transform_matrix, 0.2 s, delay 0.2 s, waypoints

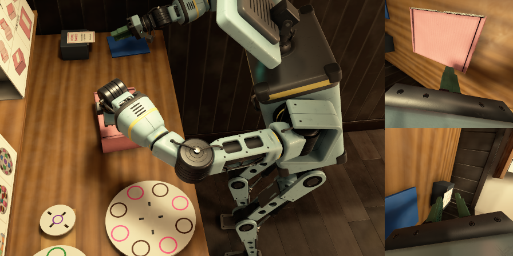R 629 -435 1018, 92 17 -34, 24 45 86, 30. L 623 59 1051, 16 -40 -90, -14 90 -42, 0. Base. Camera 479 1030 2092, -10 -66 -74, -100 6 7
right matrix: -0.298 0.238 0.924 0.629 0.879 0.445 0.169 -0.435 -0.371 0.863 -0.342 1.018; gripper: 0.030
left matrix: -0.976 -0.140 0.164 0.623 -0.196 0.895 -0.401 0.059 -0.091 -0.423 -0.901 1.051; gripper: 0.000
base: 0.000 0.000 0.000

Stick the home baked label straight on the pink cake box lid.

right matrix: -0.125 0.293 0.948 0.670 0.981 0.179 0.074 -0.482 -0.149 0.939 -0.309 1.000
left matrix: -0.977 -0.143 0.159 0.623 -0.197 0.889 -0.414 0.059 -0.082 -0.436 -0.896 1.051
